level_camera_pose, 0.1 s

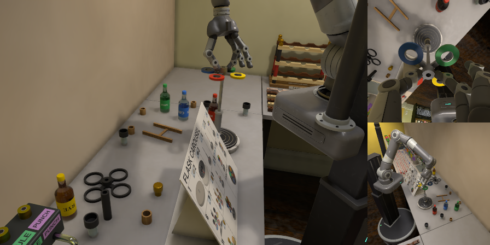R 160 316 1067, 11 97 -22, 95 -3 30, 25, tips 0 -26 175, 30 94 176, 0 22 178, -30 94 176. Base. Camera 660, 2 47 88, 100 -3 0
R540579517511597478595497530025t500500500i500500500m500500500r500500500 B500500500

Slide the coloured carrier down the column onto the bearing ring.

R540581517510597478595497530011t500521492m500469486
